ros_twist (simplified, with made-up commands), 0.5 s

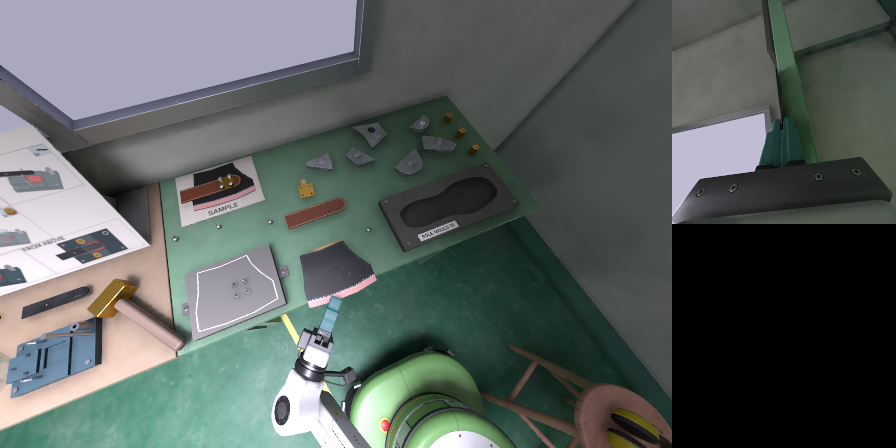R 530 161 -1, 72 -69 9, 13 0 -99, 3. Base. Head -22 67. Camera 496 173 552, 36 -15 -92, -38 -93 0

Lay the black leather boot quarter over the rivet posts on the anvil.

twist: {linear: {x: 0.016, y: 0.078, z: 0.109}, angular: {x: 0.00, y: 0.23, z: 0.03}}
gripper: {position: 0.000}
cmd_vel: {linear: {x: 0.000, y: 0.000}, angular: {z: 0.000}}
head: {pan: 0.00, tilt: 0.00}
